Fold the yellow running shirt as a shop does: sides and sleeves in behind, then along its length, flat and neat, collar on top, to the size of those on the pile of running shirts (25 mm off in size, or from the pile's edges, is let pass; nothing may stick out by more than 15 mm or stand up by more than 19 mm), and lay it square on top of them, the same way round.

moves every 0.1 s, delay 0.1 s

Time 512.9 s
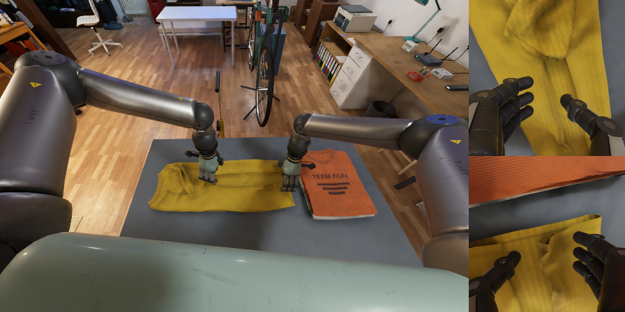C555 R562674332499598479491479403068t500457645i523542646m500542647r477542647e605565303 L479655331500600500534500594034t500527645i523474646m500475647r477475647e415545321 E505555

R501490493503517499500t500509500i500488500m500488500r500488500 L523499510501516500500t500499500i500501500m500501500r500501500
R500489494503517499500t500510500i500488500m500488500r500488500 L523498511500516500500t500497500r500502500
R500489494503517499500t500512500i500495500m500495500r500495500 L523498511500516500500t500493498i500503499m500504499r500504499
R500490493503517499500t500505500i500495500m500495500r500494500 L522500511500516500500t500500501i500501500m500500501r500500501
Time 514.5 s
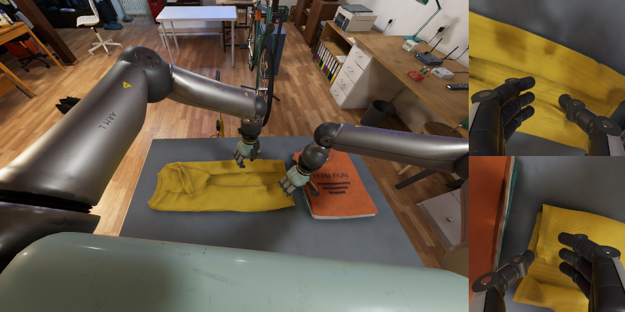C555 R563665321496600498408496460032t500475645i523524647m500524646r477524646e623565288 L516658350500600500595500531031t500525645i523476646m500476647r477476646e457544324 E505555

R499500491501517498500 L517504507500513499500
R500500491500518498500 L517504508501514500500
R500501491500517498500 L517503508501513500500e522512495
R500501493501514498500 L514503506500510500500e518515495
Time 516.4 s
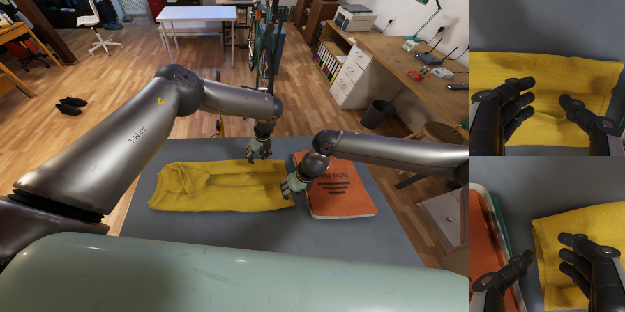C555 R563666316500600500400500498032t500474645i523524647m500524646r477524646e624568287 L527661356500600500600500502031t500525645i523476646m500476647r477476646e472550321 E505555

R495499499 B501495500
R493499499 B501493500
R491499499 B501492500
R490499499 B501491500
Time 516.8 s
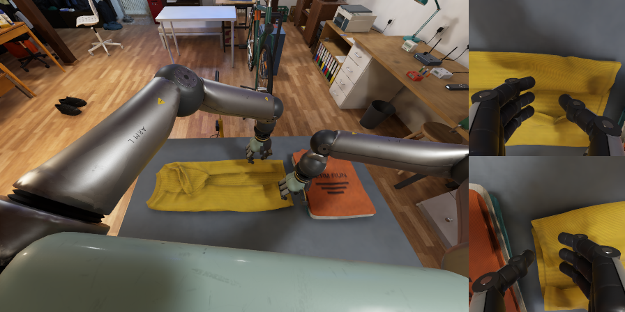C555 R561666316500600500400500498032t500474645i523524647m500524646r477524646e623568288 L528661356500600500600500502031t500525645i523476646m500476647r477476646e472550321 E505555

R488499499e490498510 B501489500
R487499499e489500510 B501488500
R487499499e489503509 B501487500
R486499498e489503509 B501486500
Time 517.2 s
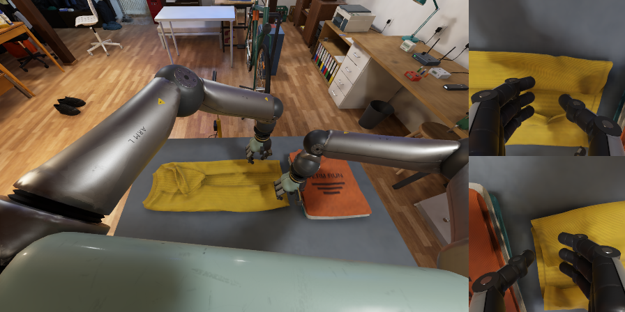C555 R556666316500600500400500498032t500474645i523524647m500524646r477524646e620569291 L528661356500600500600500502031t500525645i523476646m500476647r477476646e472550321 E505555

R484499498 B501485500
R484499498 B502485499
R484499499 B502484500
R483499500 B502484500
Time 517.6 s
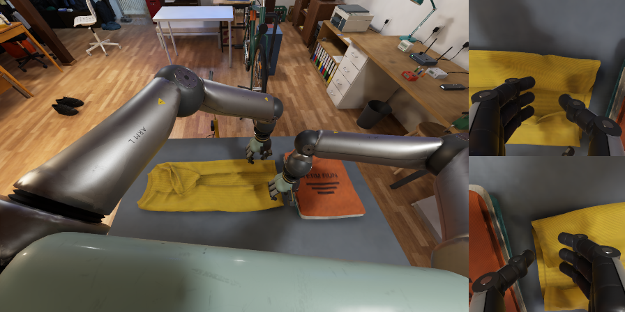C555 R549666315500600500400500498032t500474645i523524647m500524646r477524646e615570296 L528661356500600500600500502031t500525645i523476646m500476647r477476646e473551321 E505555

R483499499 B501484500
R483499499 B501484500
R483499499 B502484500
R484499499500500499500 B502485500
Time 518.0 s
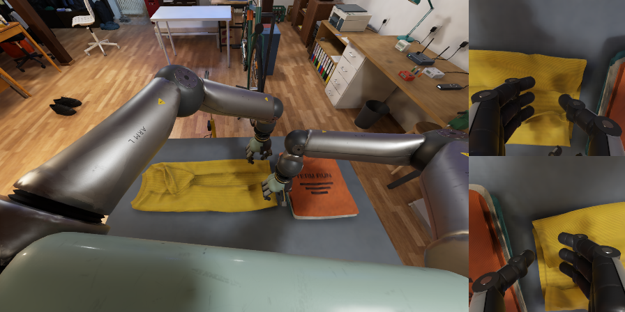C555 R543666315499600500400499498032t500474645i523524647m500524646r477524646e609571299 L528661356500600500600500502031t500525645i523476646m500476647r477476646e472550321 E505555

R485499499 B501486500
R485499499 B501486500
R486499498 B502487500
R487499498 B502488500
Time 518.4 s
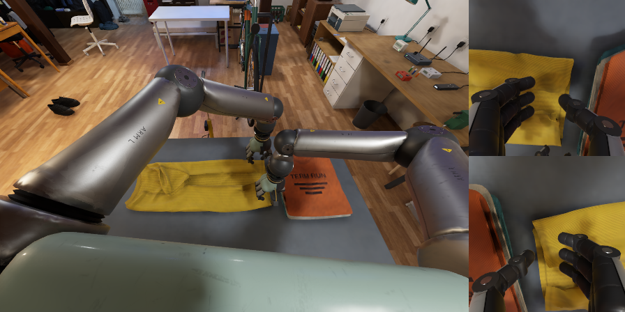C555 R537666315500600500400500498032t500474645i523524647m500524646r477524646e604572302 L528661356500600500600500502031t500525645i523476646m500476647r477476646e472550321 E505555

R489500499 B501489499
R490500499 B501490500
R491499499 B501492500
R492499499 B500494500
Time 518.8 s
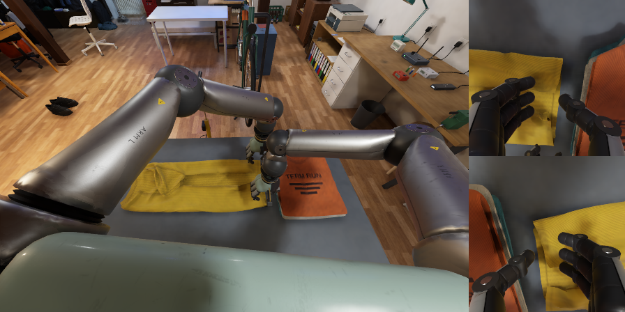C555 R532666315500600500400500498032t500474645i523524647m500524646r477524646e599573304 L528661356500600500600500502031t500525645i523476646m500476647r477476646e472550321 E505555

R494499499 B500495500
R496499499 B500496500
R498499499
hold
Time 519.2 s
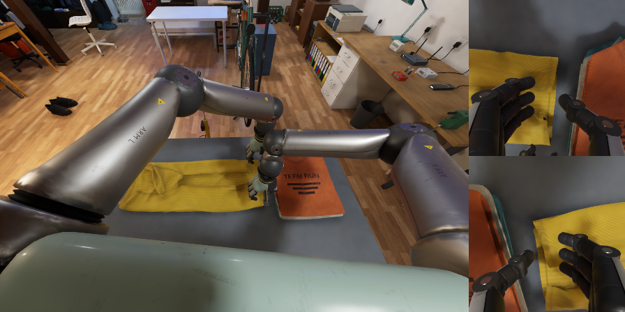C555 R530666315500600500400500498032t500474645i523524647m500524646r477524646e597573305 L528661356500600500600500502031t500525645i523476646m500476647r477476646e472550321 E505555

hold
R499500499 L498501499
R499505499 L499510500
R498510500e496500502 L499519502e505524498
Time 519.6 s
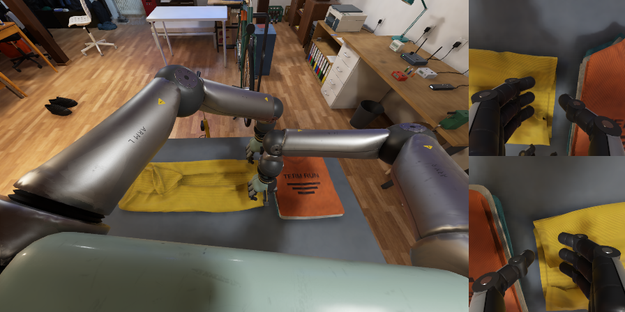C555 R530667315500600500400500498032t500474645i523524647m500524646r477524646e597574305 L528662356500600500600500502031t500525645i523476646m500476647r477476646e473552320 E505555

R498513500e495498503 L499524502e504531497
R497511500e495499502 L498523502e505528496
R498506500e498500501 L498513501e504516496
hold
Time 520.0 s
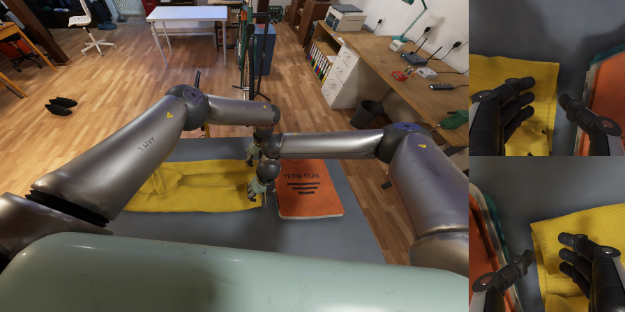C555 R529672315500600500400500498032t500474645i523524647m500524646r477524646e595574306 L527671357500600500600500502031t500525645i523476646m500476647r477476646e474561319 E505555

hold
R499499498
R498500499 L499500499
R496506498e495498503 L497506500
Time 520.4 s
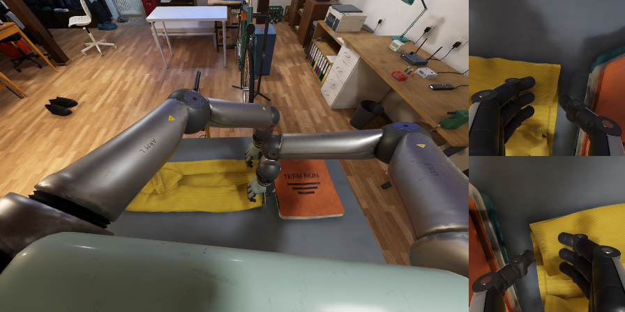C555 R529672315500600500400500498032t500474645i523524647m500524646r477524646e595574306 L527672357500600500600500502031t500525645i523476646m500476647r477476646e474562320 E505555

R495511497e491496505 L494512500
R494513496e491500504 L492514500
R494514496 L492514501
R496514497 L495514501e503519496
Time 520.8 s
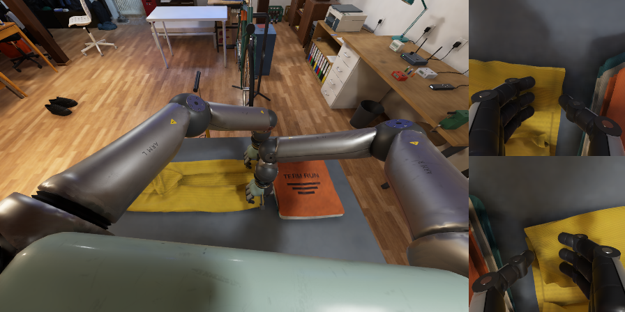C555 R527677314500600500400500498032t500474645i523524647m500524646r477524646e592574308 L525677358500600500600500502031t500525645i523476646m500476647r477476646e474566319 E505555

R498513498 L498514499
R499508499 L499509498
Rm500501501
R501504499i500502500
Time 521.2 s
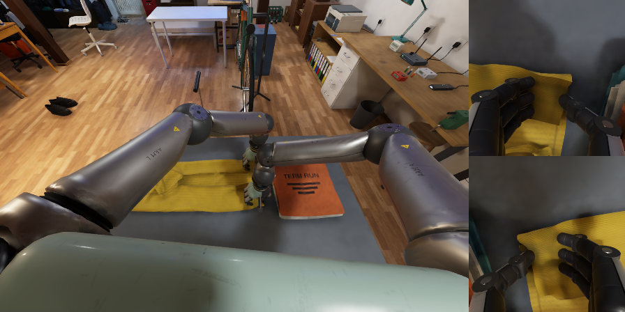C555 R526681314500600500400500498031t500474645i523522646m500523646r477523646e591576308 L524681359499600500600501502031t500525645i523476646m500476646r477476646e475570318 E505555

Rr500502501
Rt500502500i500500501m500500501r500500501 Lt500499500i500501500m500501500r500501500
Rt500505500i500497501m500496501r500497501 Lt500496500i500504500m500505500r500504500
hold
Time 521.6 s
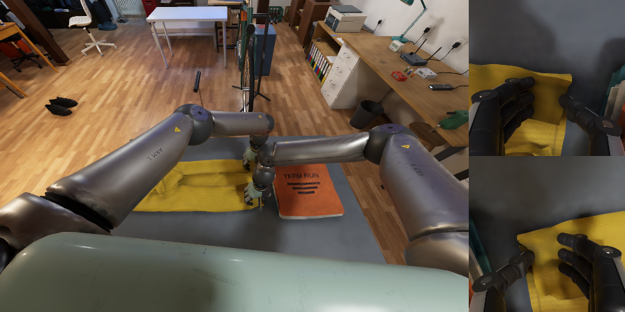C555 R526681315499600500400499498030t500475645i523522646m500522646r477522646e591576308 L524682359499600500600501502031t500525645i523476646m500476646r477477646e475571318 E505555

Rt500505500i500496500m500496500r500496500 Lt500496500i500504500
Rt500505500i500496500m500495500r500496500 Lt500496500i500504500m500504500r500504500
Rt500505500i500496500m500495500r500496500 Lt500496500i500504500m500504500
Rt500505500r500496500 Lt500496500i500504500
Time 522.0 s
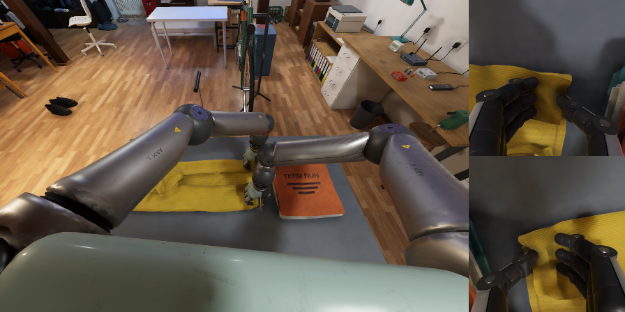C555 R526681315499600500400499498020t500480645i523518646m500518646r477518646e592576308 L525682359499600500600501502023t500521645i523481646m500480646r477481646e476571318 E505555

Rt500505500i500497501m500496500r500496501 Lt500496500i500504500r500504500
Rt500505500i500496501m500496500 Lt500496500i500504500m500504500
Rt500505500m500495501r500496501 Lt500495500i500504500
Rt500506500i500495500m500495500r500495500 Lt500495500i500504500r500504500
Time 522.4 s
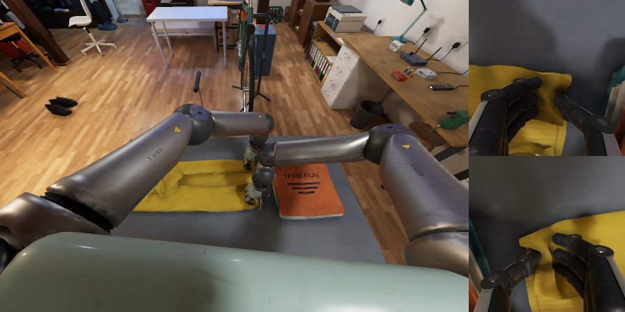C555 R526681315499600500400499498013t500484645i523516647m500515647r477515647e592576308 L525682359499600500600501502018t500518645i523486646m500482646r477483646e476571318 E505555

Rt500506500i500495500m500495500r500495500 Lt500495500i500504501m500504501
Rt500507500i500494500m500494500r500494500 Lt500495500i500504501
Rt500502499m500499500r500494500 Lt500494499i500505500m500499500r500504500
Ri500494500r500494500 Lt500494500i500506500
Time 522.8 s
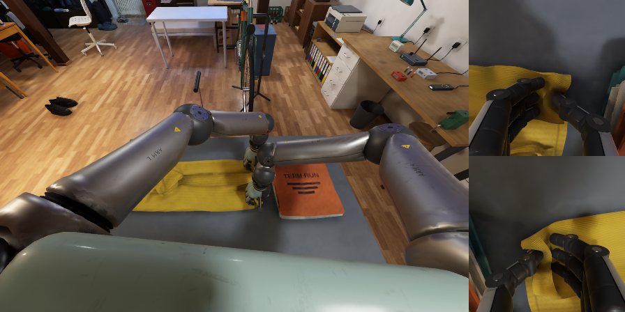C555 R526680315499600500400499498009t500486646i523512647m500514648r477511647e591576308 L524681359499600501600501502014t500515645i523489647m500482647r477485646e476571318 E505555

Ri500494499m500499499r500493499 Lt500494500i500506500r500504501
Ri500493499r500496499 Lt500495500i500506500r500504500
Rt500507498i500497499m500497499 Lt500494499i500507499r500505500
Rt500514494i500495497m500493498r500494497 Lt500494499r500506499
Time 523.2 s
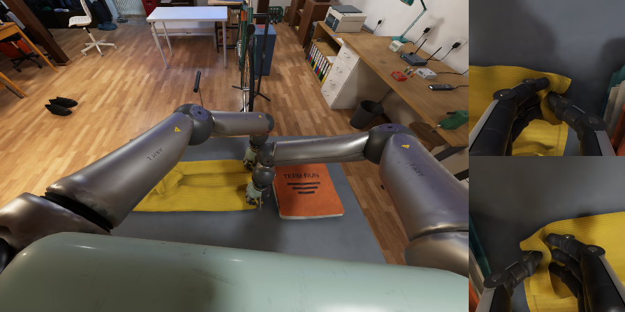C555 R526680315499600500400499497010t500485646i523509647m500513647r477508647e591576308 L525681359499600500600501502010t500510645i523495647m500481646r477487647e476571318 E505555

Rt500521490i500492495m500490496r500491495 Lt500494500m500499501r500506500
Rt500520490i500491496m500489496r500490496 Lt500494500r500501500
Rr500493497 Lt500496498m500501500r500502499
Rm500490497 Lt500489494i500507497m500506499r500507497
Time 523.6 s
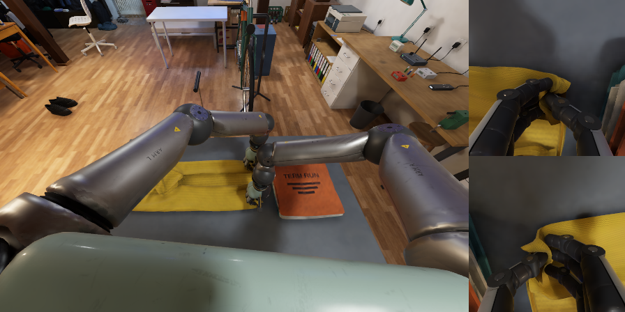C555 R526681315500600500400500498002t500493643i523506645m500512646r477502644e591576308 L525681359499600500600501502007t500506646i523499647m500481646r477489647e475570318 E505555

Lt500483490i500510496m500510498r500511496
Lt500482489i500511495m500511497r500512496
Lt500484491
Li500505497
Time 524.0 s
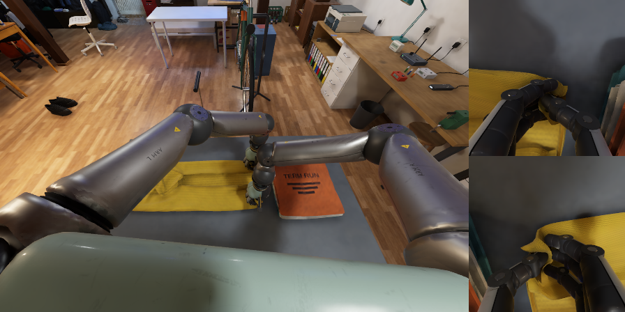C555 R526681315500600500400500498001t500493643i523506645m500512646r477501644e591576308 L525682359499600500600501502000t500501643i523507643m500483646r477496645e475571318 E505555

Lt500486492
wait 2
R502500498 L500498498
R502495498 L500493498
R502489499t500513493 L501487499
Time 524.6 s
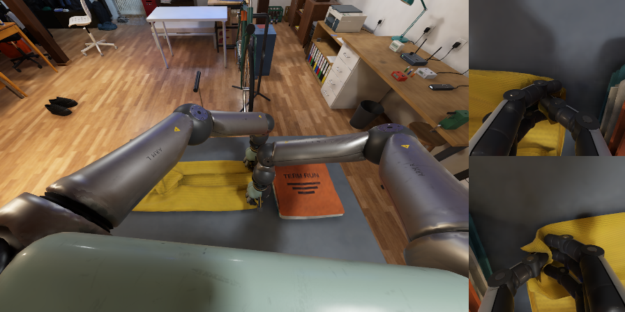C555 R526680314500600500400500498001t500494643i523506645m500512646r477501644e591576308 L525681359499600500600501502000t500500643i523509642m500482646r477497644e475570318 E505555

R501483499 L501482499
R501480498t500511494m500488495 L501480498
R501480498i500497499 L501480498
R501481499r500499500 L501480498
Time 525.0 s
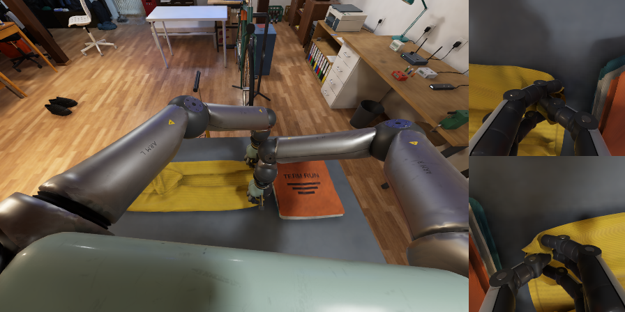C555 R527674314500600500400500498000t500497642i523502644m500513647r477499643e593572308 L525675358500600501600500502000t500499642i523509642m500481646r477499644e473565319 E505555

R502482500e502482503 L501481499
R502482499m500487496r500499500e500474505 L502481499
R502481499i500497499e501478503 L502481498
R502481499e502484501 L501481498
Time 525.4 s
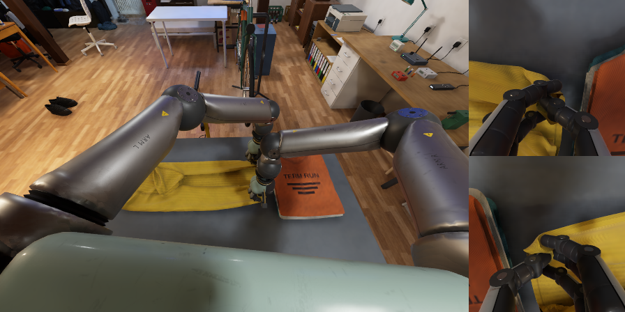C555 R528665314500600500400500498000t500497641i523501644m500514647r477498643e594562309 L527665358500600500600500502000t500498642i523509642m500481646r477499644e471559321 E505555

R502482499t500511494r500499500e501483501 L501481499
R501486499e501484501 L501485498
R501489499e499486501 L501489499
R500494499i500498499m500486495e499490501 L500494499
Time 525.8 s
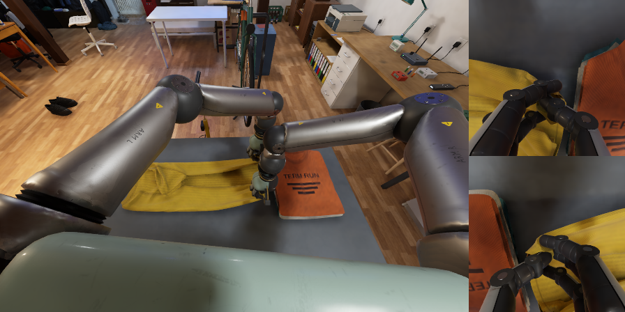C555 R529659314500600500400500498000t500498641i523500643m500514647r477498643e595557309 L528659358500600501600500502000t500498642i523509642m500481646r477499644e471555321 E505555

Rr500499500e498497501
hold
hold
hold
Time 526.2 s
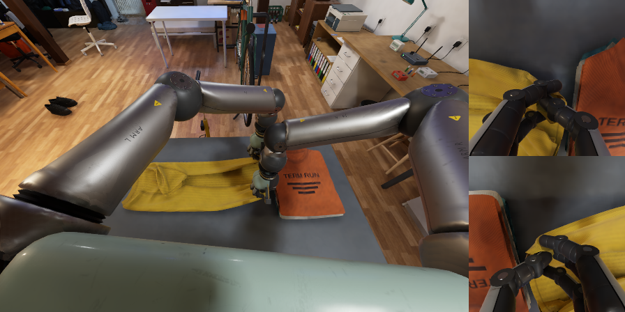C555 R529657314500600500400500498000t500498641i523499643m500514648r477497643e594553309 L528657358500600500600500502000t500498642i523509642m500481646r477499644e471554321 E505555

hold
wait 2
R500495499 L499495499
R501489498 L500489500
R501483496 L501482501
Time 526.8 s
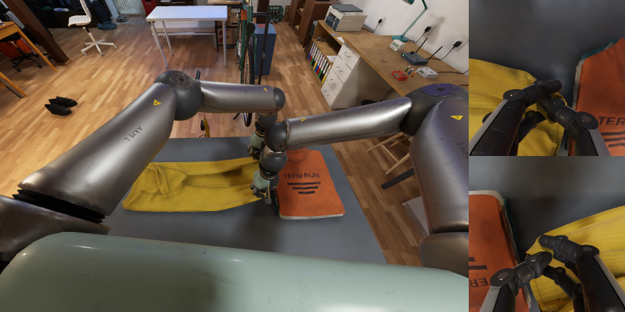C555 R529655314500600500400500498000t500498641i523499643m500514648r477497643e595553309 L528655358500600500600500502000t500498642i523509642m500481646r477499644e471554321 E505555

R502479495 L502478501
R502477496e503479498 L502477502
R502477496e500472498 L501477502
R502477496e501476497 L501477502
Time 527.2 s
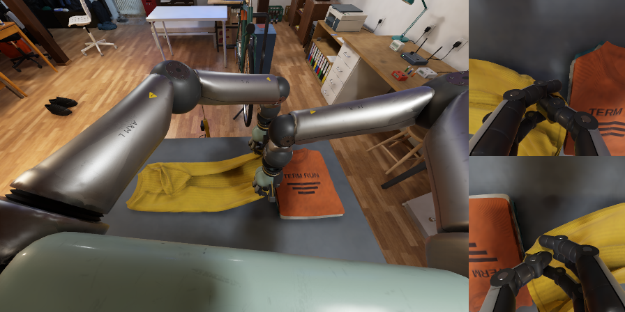C555 R530647312500600500400500498000t500498641i523499643m500514648r477497643e596547308 L529647360500600500600500502000t500498642i523509642m500481646r477499644e471549321 E505555

R501477496e503482496 L501477502
R501477496e502478495 L502477501
R502477496e501473494 L502476500
R501476496e502476493 L501476500e505483496
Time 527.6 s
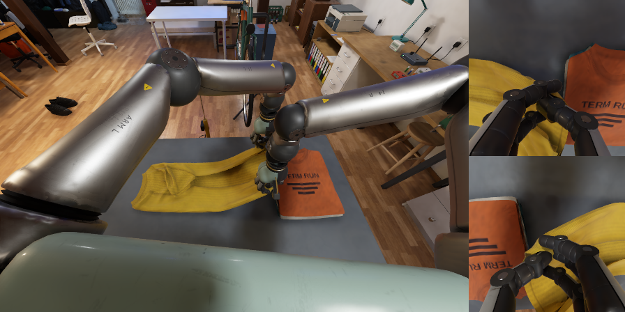C555 R531637311500600500400500498000t500498641i523499643m500514648r477497643e597537307 L530637361500600500600500502000t500498642i523509642m500481646r477499644e472543320 E505555

R501477496 L500478500e506483495
R501482497 L500482500
R500487498 L500486500
R499493499 L499493500
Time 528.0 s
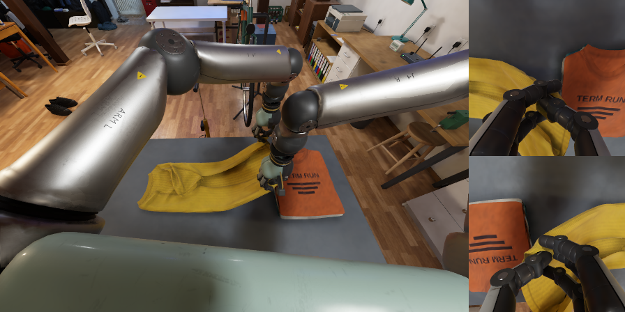C555 R532628310500600500400500498000t500498641i523499643m500514648r477497643e599527304 L531628362500600500600500502000t500498642i523509642m500481646r477499644e473535319 E505555

hold
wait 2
L499499498
hold
hold
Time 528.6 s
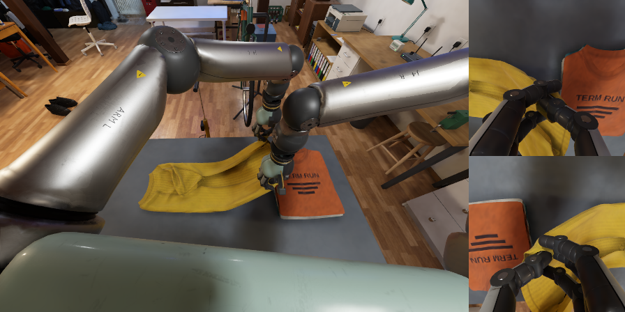C555 R532628310500600500400500498000t500498641i523499643m500514648r477497643e599527303 L531627362500600500600500502000t500498642i523509642m500481646r477499644e473535319 E505555

hold
R501496499 L500496499
R503492499 L503492499
R506488499 L506488498e511492494
R508485499e507485490 L507485498e513490493
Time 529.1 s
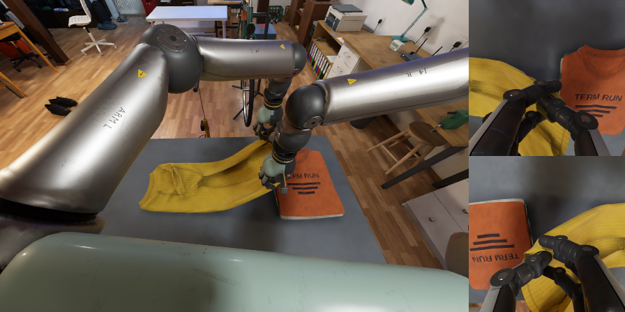C555 R534626310500600500400500497000t500498641i523499643m500514648r477497643e600526302 L533625362500600500600500502000t500498642i523509642m500481646r477499644e475535318 E505555

R508484499e506479488 L508484499
R507485499e506483489 L508485499
R506487500 L506487499
R504490500 L503490499
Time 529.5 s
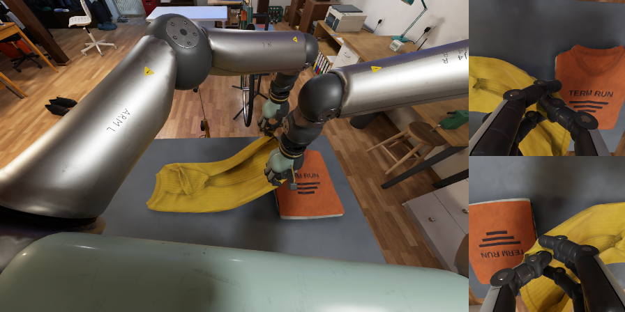C555 R537619310500600500400500498000t500498641i523499643m500514648r477497643e603519298 L536619362500600500600500502000t500498642i523509642m500481646r477499644e479531315 E505555

L501495499
hold
R499499499
hold
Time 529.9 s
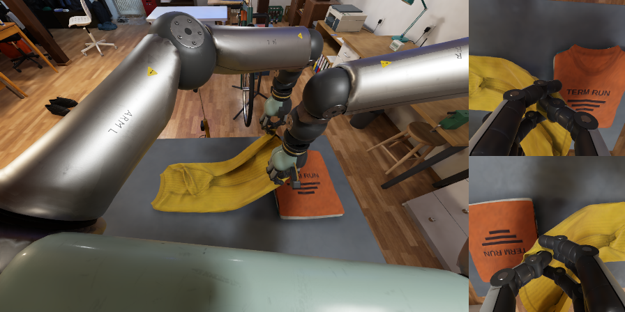C555 R538618310500600500400500498000t500498641i523499643m500514648r477497643e604518296 L537618362500600500600500502000t500498642i523509642m500481646r477499644e481530314 E505555

hold
hold
B500501500
B499510500
L498499498 B497523500
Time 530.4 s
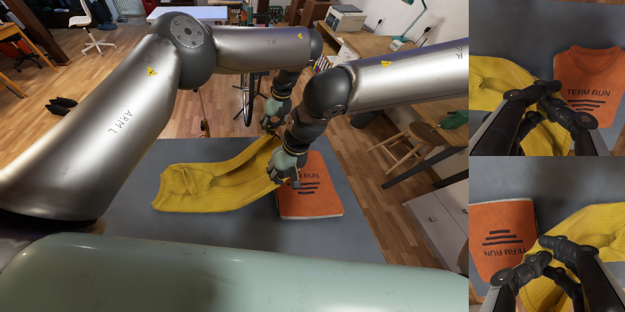C555 R538618310500600500400500498000t500498641i523499643m500514648r477497643e604518296 L537618362500600500600500502000t500498642i523509642m500481646r477499644e481530314 E505555

B495537500
B493548500
B492556500
B492558500
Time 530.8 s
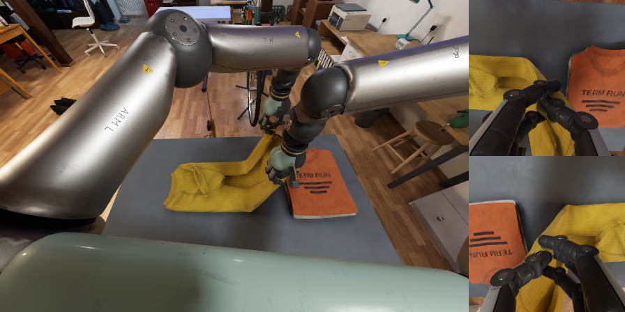C555 R537618310500600500400500498000t500498641i523499643m500514648r477497643e606518297 L536618362500600500600500502000t500498642i523509642m500481646r477500643e482530314 E505555

B492558500
B493551500
B494543500
B496532500
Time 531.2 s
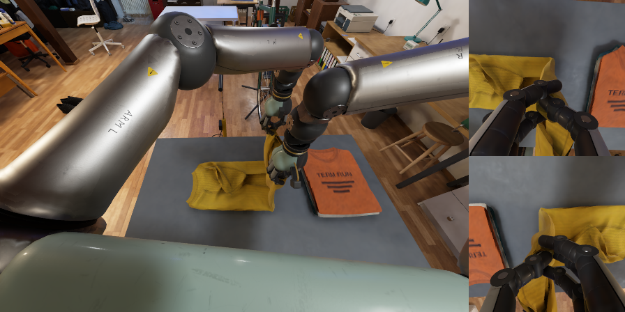C555 R539618310500600500400500498000t500498641i523499643m500514648r477497643e608518296 L538618362500600500600500502000t500498642i523509642m500481646r477500643e485530314 E505555

B498518500
hold
hold
hold
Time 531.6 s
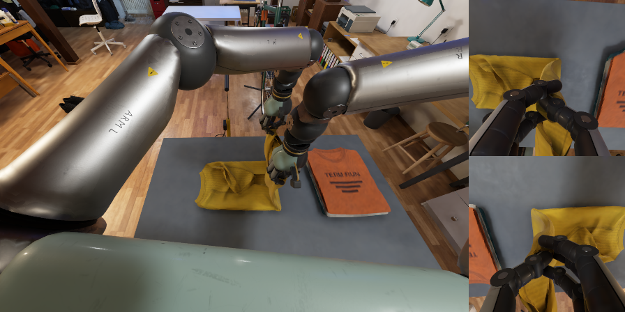C555 R539618310501600500400501498000t500498641i523498643m500514648r477497643e606518296 L538618362500600500600500502000t500498642i523509642m500481646r477500643e483530314 E505555

hold
hold
hold
hold
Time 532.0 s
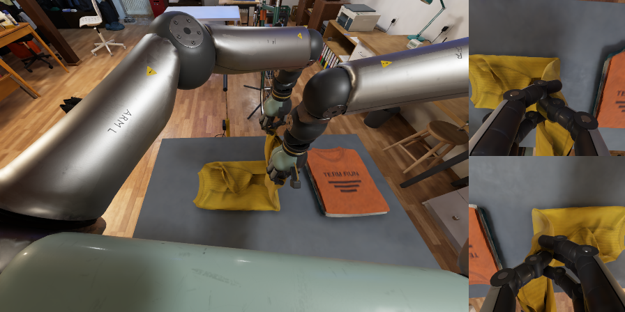C555 R538618310500600500400500498000t500498641i523498643m500514648r477497643e604518296 L537618362500600500600500502000t500498642i523509642m500481646r477500643e481530314 E505555

hold
hold
hold
hold
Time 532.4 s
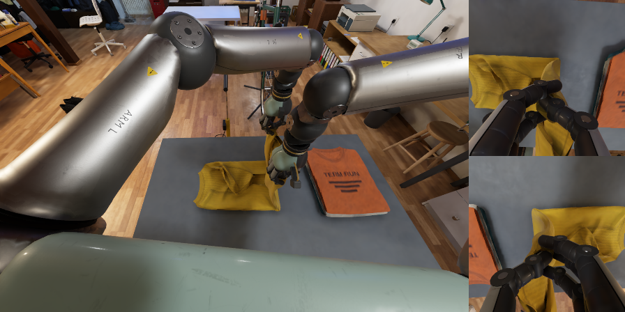C555 R538618310500600500400500498000t500498641i523498643m500514648r477497643e604518296 L537618362500600500600500502000t500498642i523509642m500481646r477500643e481530314 E505555

hold
hold
hold
hold
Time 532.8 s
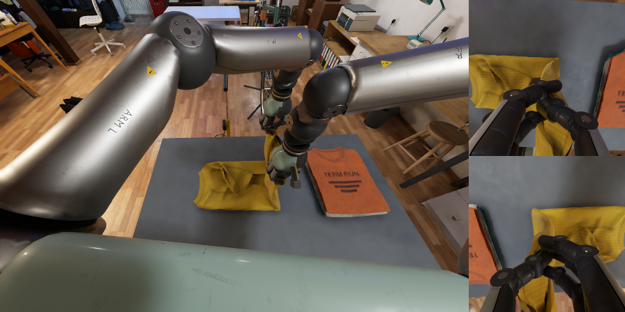C555 R538618310500600500400500498000t500498641i523498643m500514648r477497643e605518296 L537618362500600500600500502000t500498642i523509642m500481646r477500643e481530314 E505555

hold
hold
R493501499 L492501498500500499500
R486504498500500499500 L486504498500500498500
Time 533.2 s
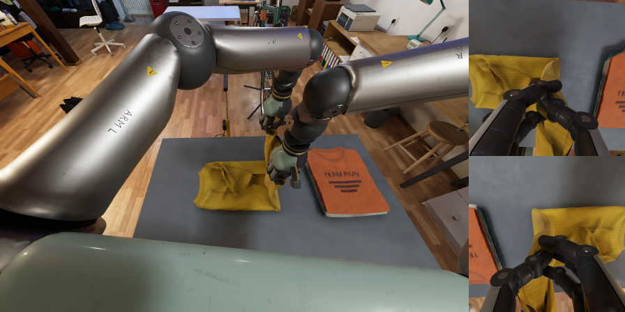C555 R538618310500600500400500498000t500498641i523498643m500514648r477497643e604518296 L537618362500600500600500502000t500498642i523509642m500481646r477500643e481530314 E505555

R479507498 L479507498500500497500
R474509499500500498500 L473510497500500496500
R473510499 L473510497500500495500
R474511498500500498500 L473510497500500495500
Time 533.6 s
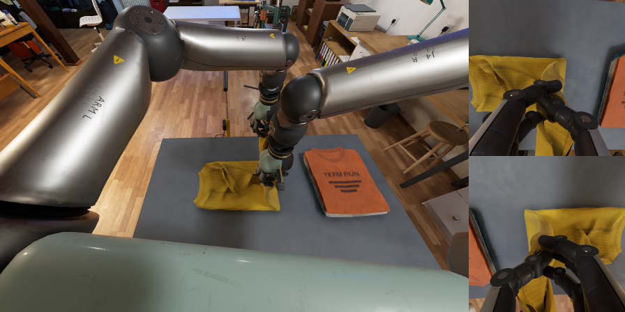C555 R529622310502600500400502498000t500498641i523498643m500514648r477497643e596519302 L528622361505600500600495502000t500498642i523509642m500481646r477500643e467530319 E505555

R476512498 L475512496500500495500
R477514497501500498500e470507513 L476514496500500495500
R478515498501500498500e468507511 L477515497500500495500
R477515498500500498500 L477515498500500495500
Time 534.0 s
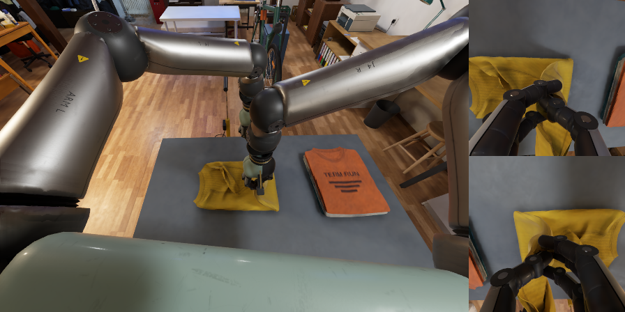C555 R518628310506600500400506498000t500498641i523498643m500514648r477497643e579523309 L517628360513599501599487502000t500498642i523509642m500481646r477500643e446533324 E505555

R477516498500500498500 L477516498500500496500
R479516498 L477516498500500496500
R483512498501500499500 L482513497500500496500
R488508498 L488508497500500497500
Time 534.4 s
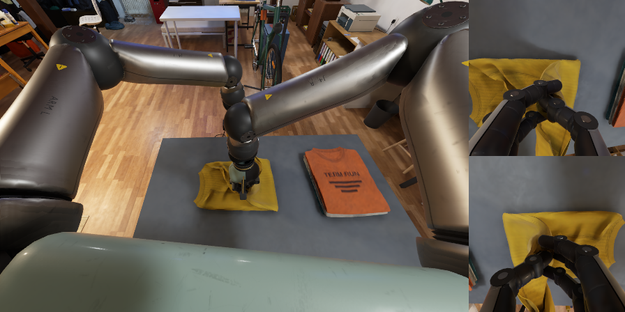C555 R510635309508600500400508498000t500498641i523498643m500514648r477497643e569527312 L508635360519598501598481502000t500498642i523509642m500481646r477500643e436537324 E505555

R495504498 L494503498
R500501499500500500500
hold
R501499499
